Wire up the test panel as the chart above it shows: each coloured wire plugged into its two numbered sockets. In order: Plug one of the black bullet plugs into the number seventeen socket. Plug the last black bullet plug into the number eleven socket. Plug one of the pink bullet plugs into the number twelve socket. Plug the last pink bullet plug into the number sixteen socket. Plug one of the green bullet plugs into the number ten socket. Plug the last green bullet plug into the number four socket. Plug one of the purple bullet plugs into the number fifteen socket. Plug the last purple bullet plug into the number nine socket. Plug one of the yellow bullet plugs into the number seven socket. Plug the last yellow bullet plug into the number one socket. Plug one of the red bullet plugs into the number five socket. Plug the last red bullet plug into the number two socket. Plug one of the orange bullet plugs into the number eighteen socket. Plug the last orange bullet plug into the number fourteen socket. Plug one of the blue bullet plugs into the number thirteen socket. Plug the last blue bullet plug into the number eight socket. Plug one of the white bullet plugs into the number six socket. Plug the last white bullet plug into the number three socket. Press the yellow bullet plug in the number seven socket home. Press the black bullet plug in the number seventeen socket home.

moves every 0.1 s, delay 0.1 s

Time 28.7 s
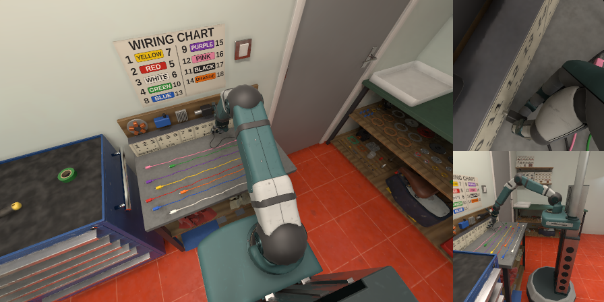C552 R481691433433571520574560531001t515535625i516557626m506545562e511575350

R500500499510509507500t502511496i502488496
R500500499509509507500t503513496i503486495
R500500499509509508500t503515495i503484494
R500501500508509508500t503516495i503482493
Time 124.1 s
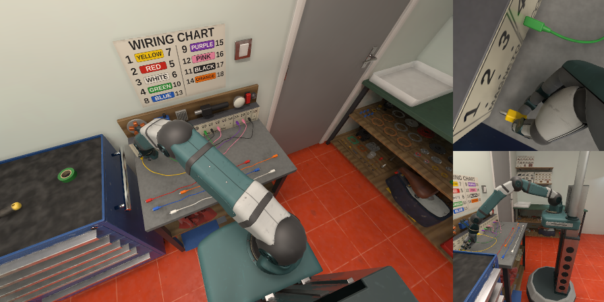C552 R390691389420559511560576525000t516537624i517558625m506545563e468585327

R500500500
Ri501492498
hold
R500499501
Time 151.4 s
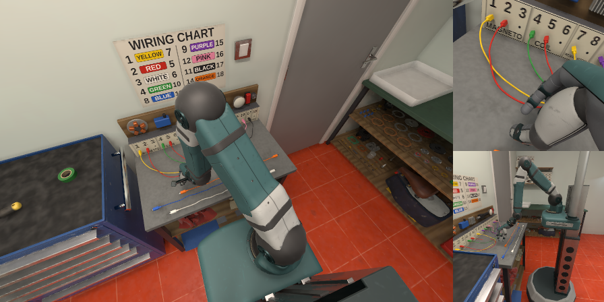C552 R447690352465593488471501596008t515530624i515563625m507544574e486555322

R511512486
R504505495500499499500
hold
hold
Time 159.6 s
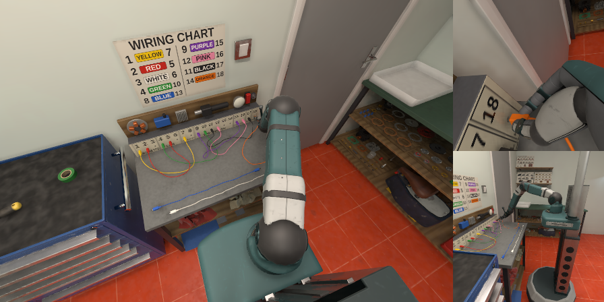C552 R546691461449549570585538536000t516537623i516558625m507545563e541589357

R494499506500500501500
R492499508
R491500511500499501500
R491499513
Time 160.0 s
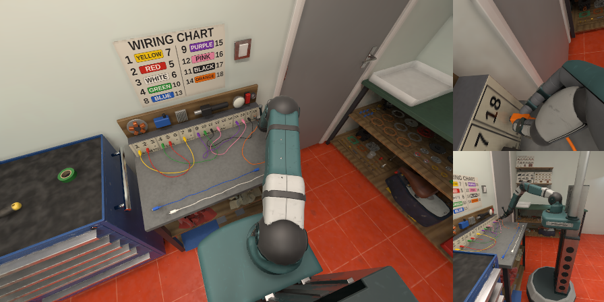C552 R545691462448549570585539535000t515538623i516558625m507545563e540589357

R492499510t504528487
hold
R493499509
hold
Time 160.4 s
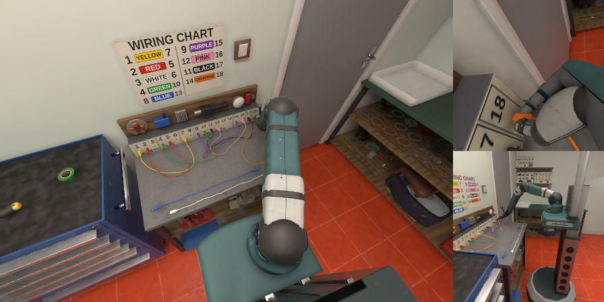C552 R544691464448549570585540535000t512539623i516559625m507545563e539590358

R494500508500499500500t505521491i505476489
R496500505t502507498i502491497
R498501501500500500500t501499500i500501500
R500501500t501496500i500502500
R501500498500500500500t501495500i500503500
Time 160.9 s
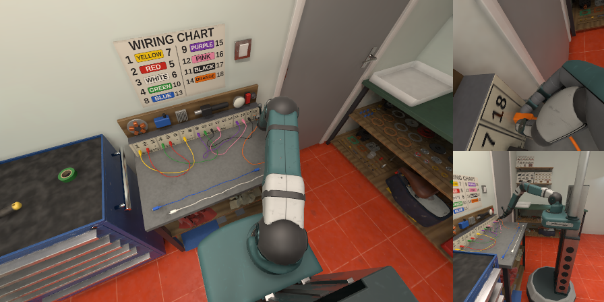C552 R545691463448549570585540535000t512539623i515561626m507545563e540589357

R506492490500501500500t500496500
R512484482500501498500
R515481474498494488500
R514485469496485478500t501498501i500499500m500500503
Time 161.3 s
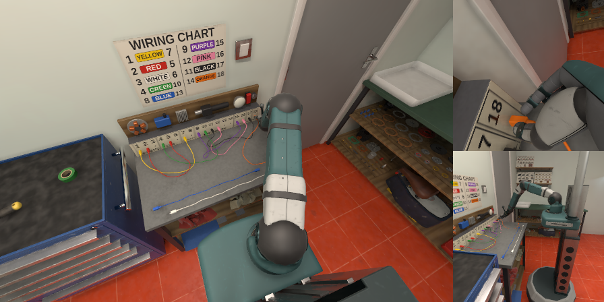C552 R548687459449549571586539534005t513534623i515564626m507545563e541584355

R510490468495479470500t502497501m500499507
R507493470494475467500m500499504
R505496472493474467500m499499506
R504496473493474467500t501499501m499500505
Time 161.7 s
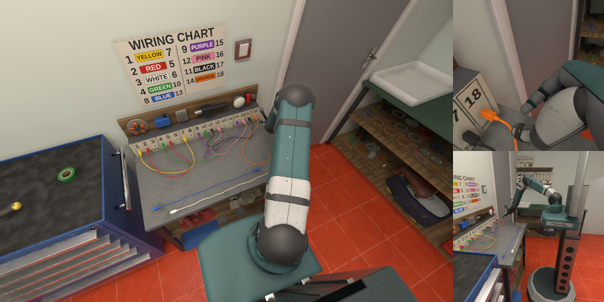C552 R553683446456572554583509556007t514532624i516563626m507544568e544573350

R503497474493474467500m499500505
R503498474493473468500m500500502
R503499474492473468500m500500502
R502500473492473468500
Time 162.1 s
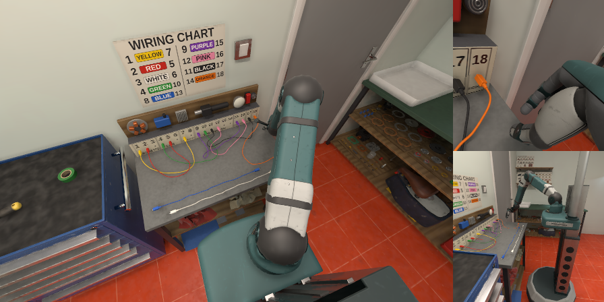C552 R555683434480592533553482583008t515531624i516563626m506544573e544566346

R502501472493473468500
R503503470493473468500
R504506467492473468500
R505508464492473468500
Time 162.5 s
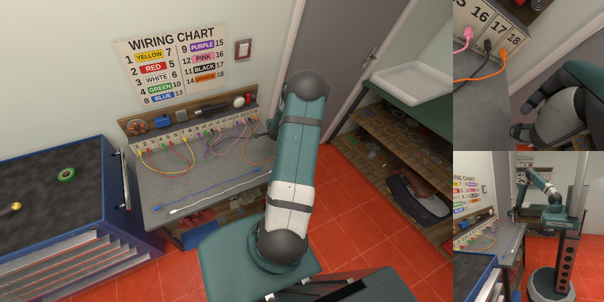C552 R558684419519596521502479598008t515531625i516563626m506544574e544559341

R506512459493475469500
R508516457494478472500
R508518461495485480500
R507517470496492489500
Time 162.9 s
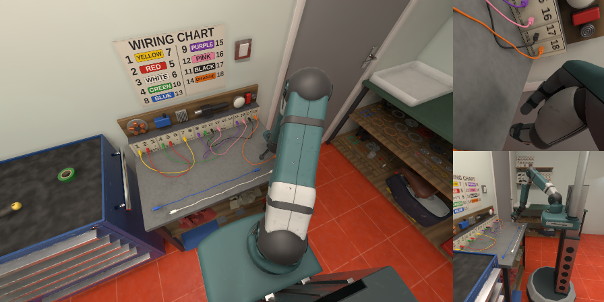C552 R562688405547585523466493594008t515531625i516563626m506544574e544559341

R504511483
hold
R501500499500500500500
hold
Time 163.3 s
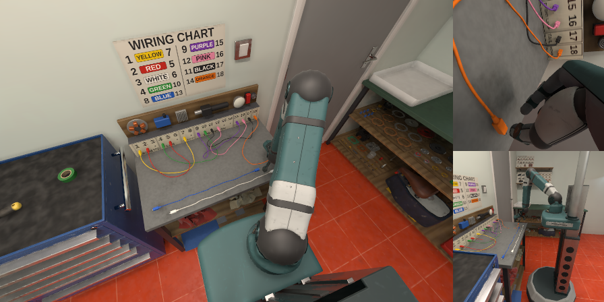C552 R563692396554581524459500591008t515531625i516563626m506544574e546561342

hold
R502501499502498496500
R503502498505495492500
R504505497506493489500
R505509497506493488500
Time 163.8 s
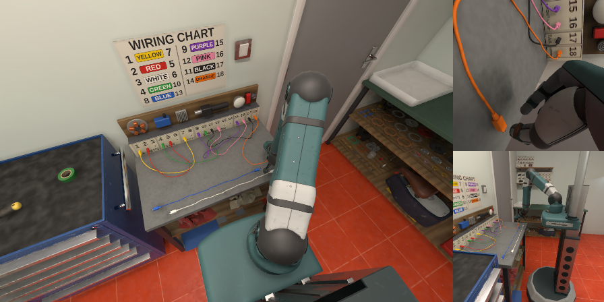C552 R564692396557577529456500590008t515531625i516563626m506544574e546562343

R504515498505495490500
R502519499504497494500
R501517499
R500513499
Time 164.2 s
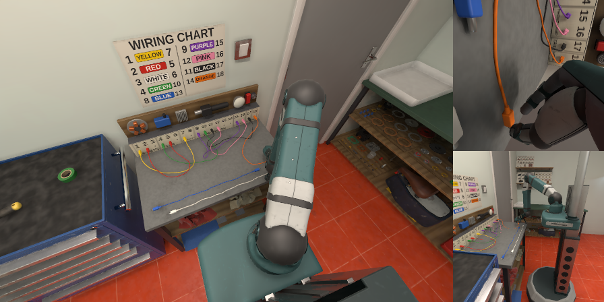C552 R566698396564566538449500586008t515531625i516563626m506544574e548571348

R500507500
hold
hold
Rt501506500i501494500
R500501500
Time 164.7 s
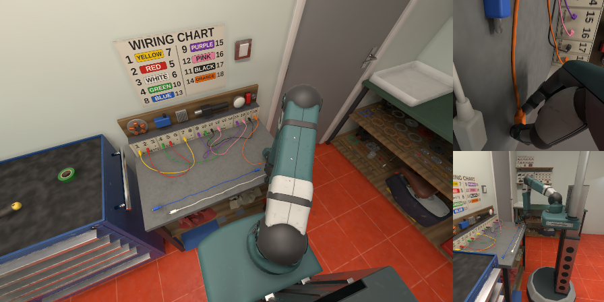C552 R566701396565566539449499586008t515531625i515563626m506544574e549575350

Ri501493500
Rt500506499i501492499
R500501499499500500500t500504499i501494498
Rt501511496i502487495m500500498
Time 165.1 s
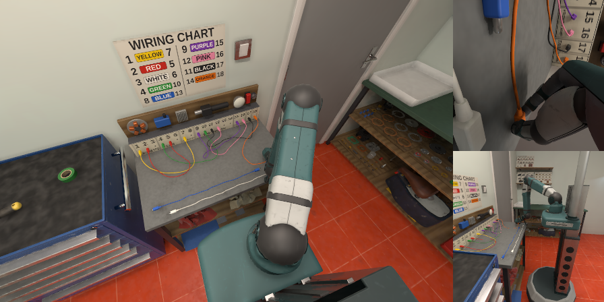C552 R566701396565566539449499586001t515535625i516559627m506544574e549575350

Rt502517493i503481492m500500497
Rt502519493i504480492
Rm500500497
Rm500500497
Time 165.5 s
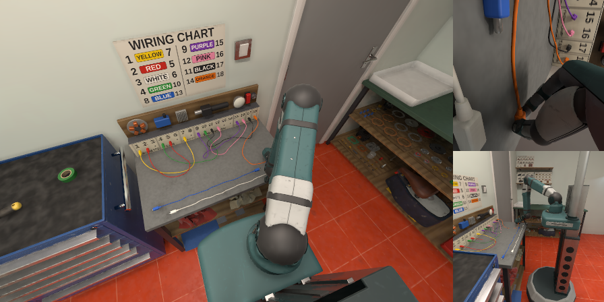C552 R566701396565566539449500586000t515537624i516558626m506544572e549575350

Rm500500497
Rt503517494m500500497
hold
Rt504517494m500500497
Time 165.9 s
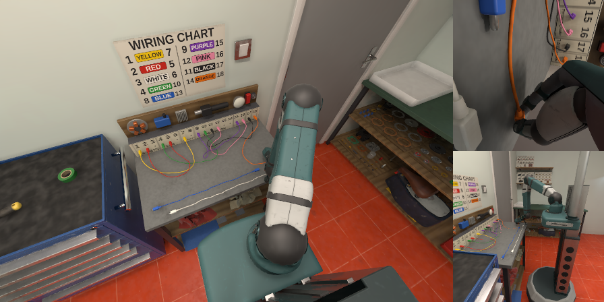C552 R566700396565565539449499586000t514537624i519558626m506544569e549575350

R499500498
R499493498t505517494m500500497
R496484502498497498500
R489475507496493494500t505514495i499483493m500501497
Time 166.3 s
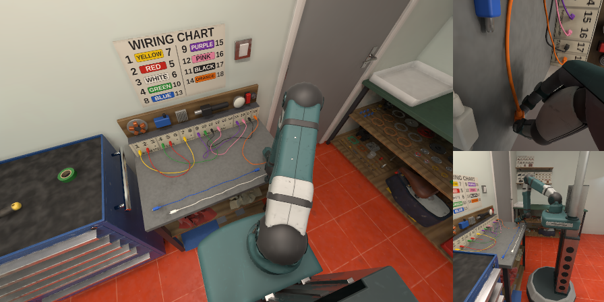C552 R566698396565566539449500586000t514537624i520558626m506544565e548573349

R479476512493486488500t505509497i498488495
R468482519491478482500t504507498i498490497
R461489524489473478500t503510497i500489496
R458492525489471477500t501513496i501488496
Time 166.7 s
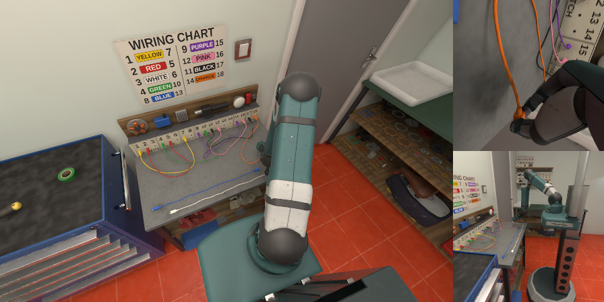C552 R556689402567557548432521570001t518536624i516558626m506545563e542564345

R457493525490471477500t501515495i502486495
R456495524491470477500t501517494i503485494
R456496525492470477500t501518493i503483493
R457496526493470477500t501519493i503482493
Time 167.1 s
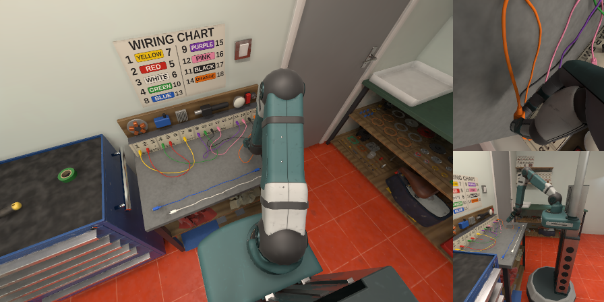C552 R539686413559543568422554532000t517536624i516557626m506545562e531561344

R457497527493469478500
R456498528493469478500
R458502529494471480500
R462508531496475484500
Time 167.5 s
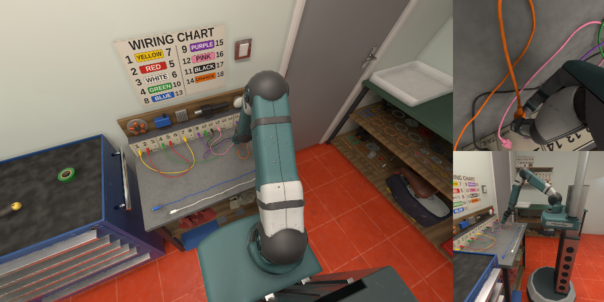C552 R521685426537536586438579494000t517537624i516558626m506545562e522563345

R471514528498483489500
R481517523499492495500
R490514515
R496507506
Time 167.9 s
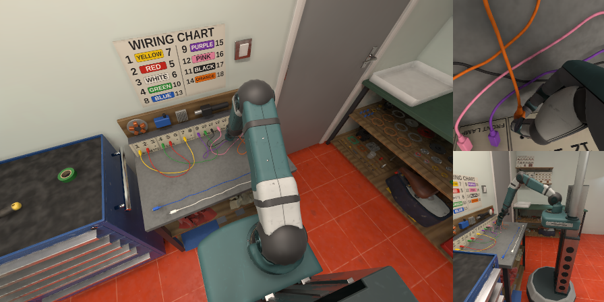C552 R510691437523535591452585480000t517537624i516558626m506545563e517571349

Rt500515495i503483494
Rt499509497i502489496
R499500500500500500500t499508498i502491497
R498501504501499500500
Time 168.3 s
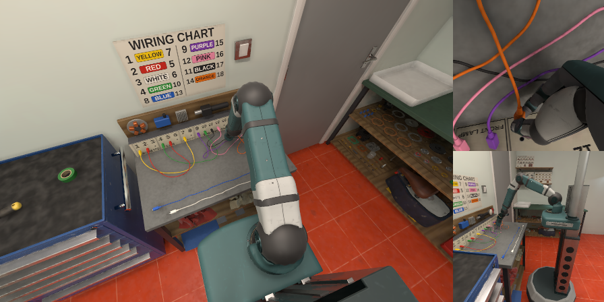C552 R510692438523535591452585480000t517536624i516558626m506545562e517573350

R495502509503497499500
R494502511503496498500t500509497i501491497
R495500510
R496499508
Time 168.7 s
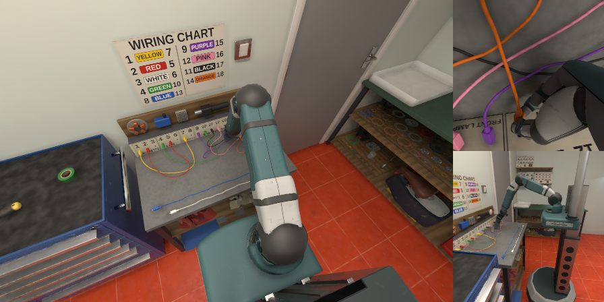C552 R508692442520531593454587481001t516536625i516558626m506545563e516576351

R497500506
R498500505
R498500503
R498499503
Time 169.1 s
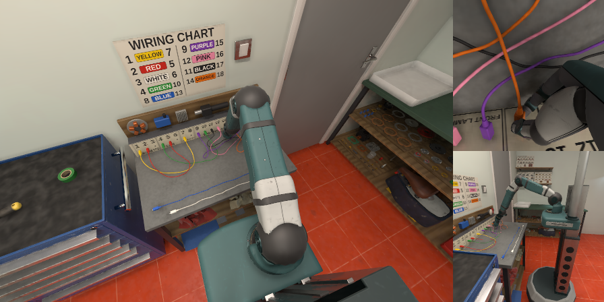C552 R507692444520531593454587480001t516536624i516558626m506545563e516577352

Rt500511497i501489496
R499500502t500512496i502487495
Rt500514495i502485494
Rt500516494i503484494
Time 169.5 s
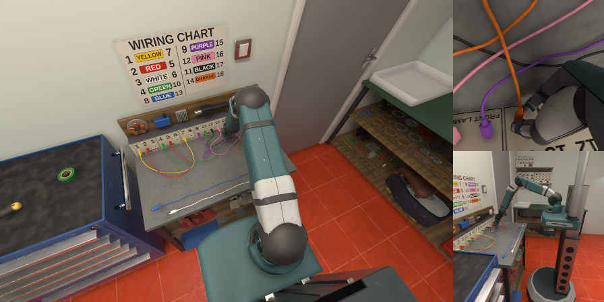C552 R506692444520531593454587481000t516536624i516557625m506545563e515577352

R500499502501500500500t502525490i505476489m500500501
R500498503501499500500t502531486i506470485
R500497504501499499500t502531485i506469484
R499497505
R498497507m500500499
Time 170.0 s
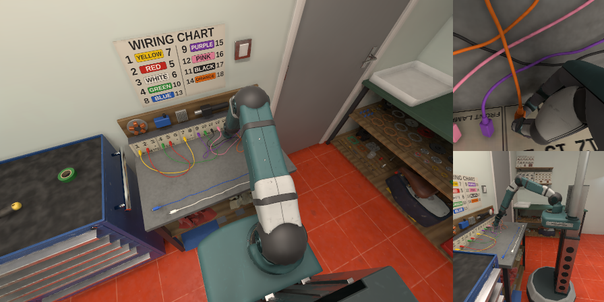C552 R506692445519531593455587481000t516538624i516558626m506545563e515577352

R497497510
R497497512
R496497514
R496497514501500501500
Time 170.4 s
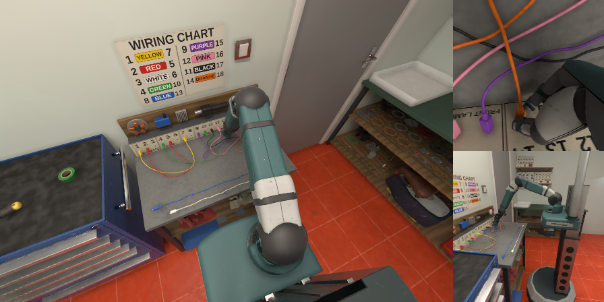C552 R506691447519531593455587480000t516538624i517558626m506545562e515578353

R496497511
hold
hold
R498499506t501522491i504475489
R499499502t500508497i501491497
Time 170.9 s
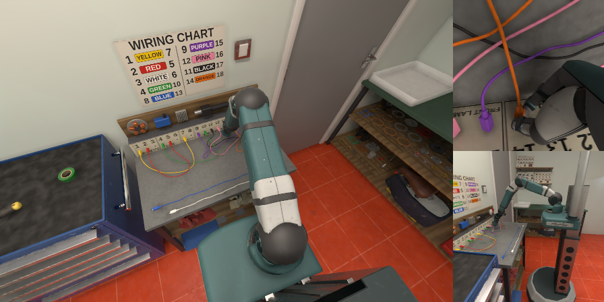C552 R505691447520532593455587480000t517538624i517558626m506545562e515579353

R500500501t500499500i500501500
R499498499t500497500i501503500
R498492489t500495500i500505500
R496486477500501502500t499494500i499504499m500499505
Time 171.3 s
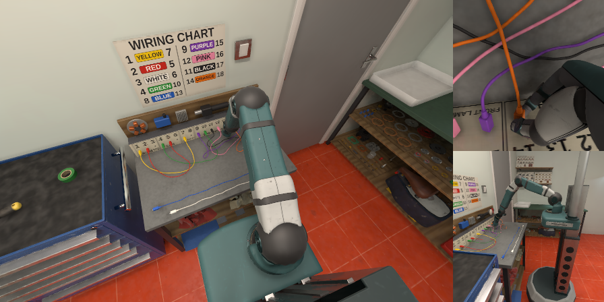C552 R506691446519530593455587481002t517536624i516561626m506545562e515578352

R487484464499509510500t499496500m500499504
R478487457497518520500t499498500i499501499m500499508
R471492455496524527500i499499500m500500504
R469495455494527531500t499499500
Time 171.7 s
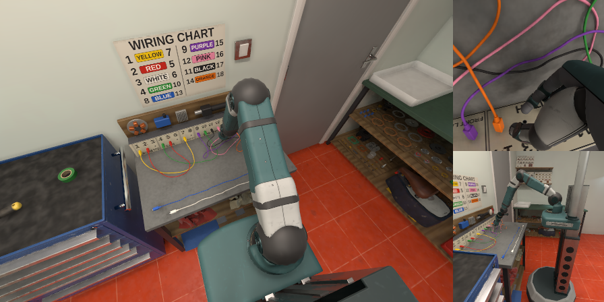C552 R501686433526535590440579486008t516531624i516564625m506543567e513568346

R468496456493528532500m500500502
R468496458492528532500t499499501m500500502
R468496458491528532500m500500502
R469496459490527532500m500500502
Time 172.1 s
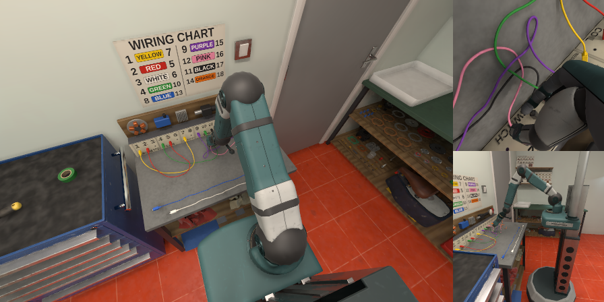C552 R489684414538557573411544511008t516530624i515564625m506543571e507560339

R469497459489527532500m500500502
R470498460488526532500m500500502
R470498460487526532500m500500502
R470498460486525532500
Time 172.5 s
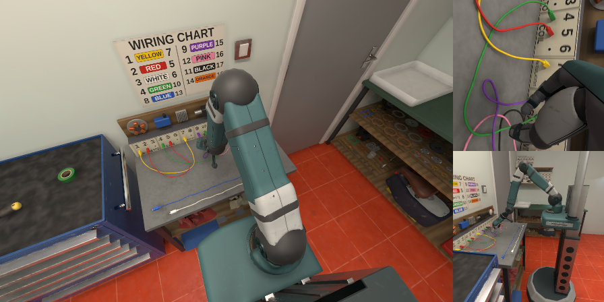C552 R476684397529583549410506543008t515530625i515563625m507543573e502555332

R469499458485525532500
R469501456484524532500
R468502454482523532500
R467504451481521532500
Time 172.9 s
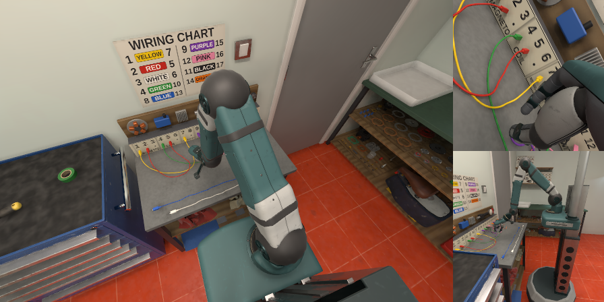C552 R463684379500597524434482573008t515530625i515563625m507543574e497553328

R465506449480519531500
R464509448480516529500
R463511448480511525500
R463513447481507521500
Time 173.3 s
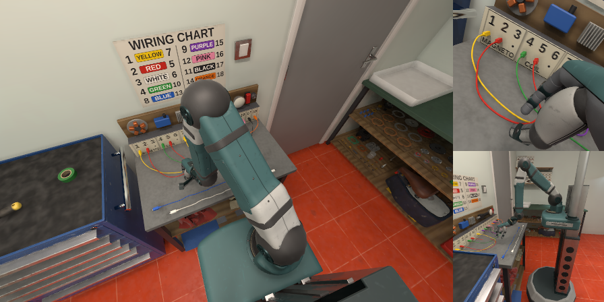C552 R447686358461592503466483593008t515530625i515563625m507543574e487556324

R464515449484503516500
R466516452488499512500
R472514461492496508500
R478512470496495504500
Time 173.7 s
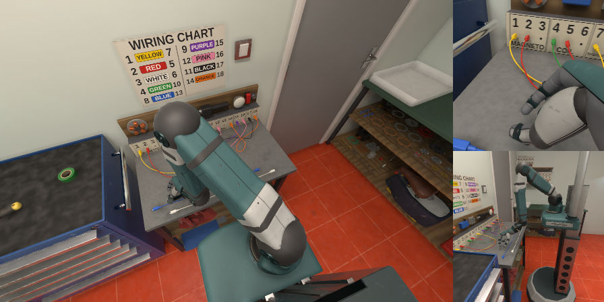C552 R432692337440579486474497597008t515530625i515563625m507543574e473565318

R487507482
hold
R499500499500500500500
hold
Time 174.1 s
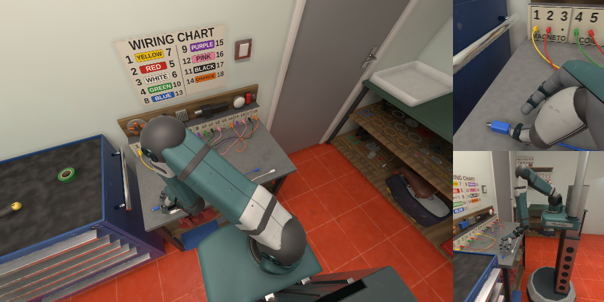C552 R426695328438576480470500595008t515530625i515563625m507543574e467569314

R499500499500500500500
R494502496500498498500
R489505494501495497500
R488509493502495496500
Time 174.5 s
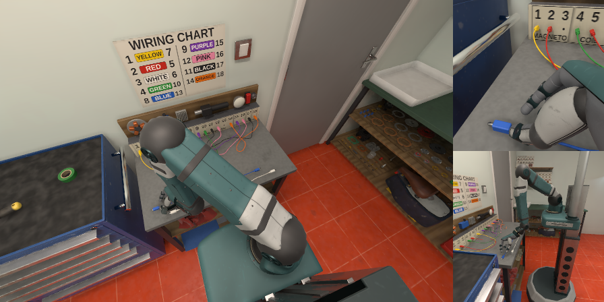C552 R425695328439576479469500595008t515530625i515563625m507543574e467569313

R490512494501495497500
R494511497
R497509498500499499500
R499505499
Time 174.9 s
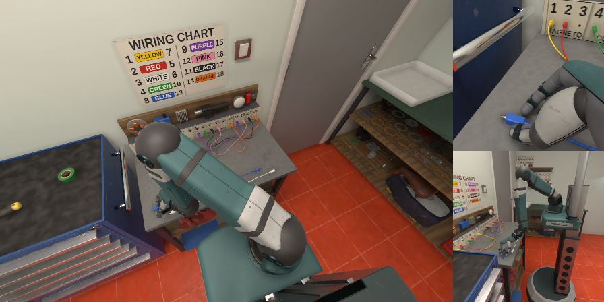C552 R421700326443579477463500593008t515530625i515563625m507543574e464572312

hold
hold
R500502500t499506500i501495500
R500501500
Ri501495500
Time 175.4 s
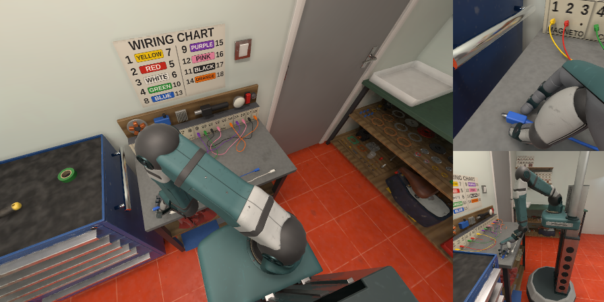C552 R420700325443579477463500593007t516531625i515563626m507543574e463572312

Rt498506499i500495500
Rt499505498i500496499
Rt499511496i501490496m500500498
R501501500t501517493i503484493m500500497
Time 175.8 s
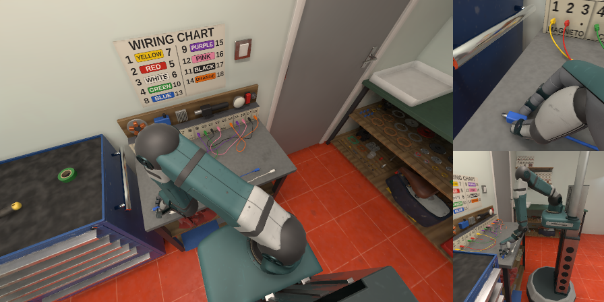C552 R420700325443579477463500593001t516535625i516559626m507543574e464572312

R501499500t501519493i503482493
R501492500t501515495i503485495m500500497
R502482502t500509497i502491497m500500497
R508472509497505500500t500507498i501492497m500500497
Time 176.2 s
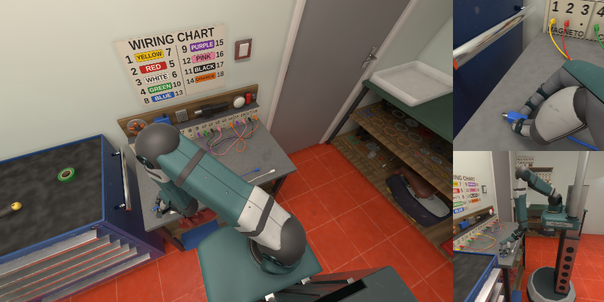C552 R421699325444579477463501593000t516537624i516558625m507543571e464571312

R516464519492512500500m500500497
R526460529488518500500m500500497
R533460536486523500500t501509497m500500497
R538462540485526501500t501511497i502490497m500500497
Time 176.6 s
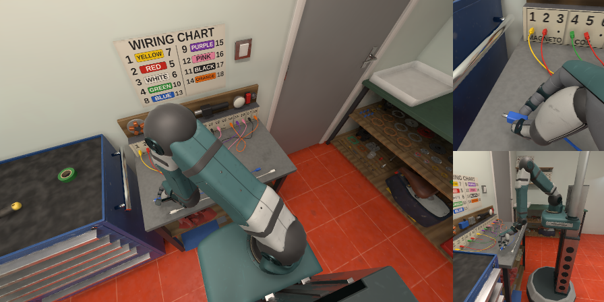C552 R427685332440577478477510597000t516536624i516558625m507543567e476557311

R540465542485527501500t501513496i502488496m500500497
R542472545487527501500t501514495i502486495m500501498
R543479549489527502500t501516495i502484494m500501498
R545488551490526502500t501517494i503482493
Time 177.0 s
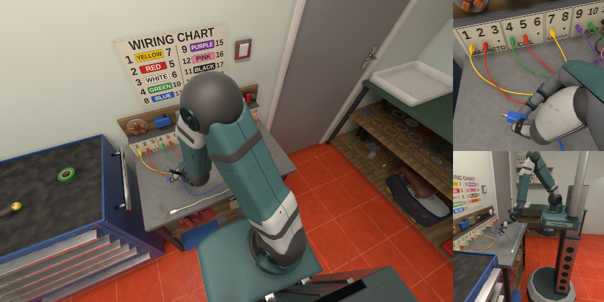C552 R442671349432572487513530595000t516536624i516558625m507544564e495542310

R546494553491526502500m500501499
R546500553493524502500t502517494
R546504553494523502500
R546508553495521501500
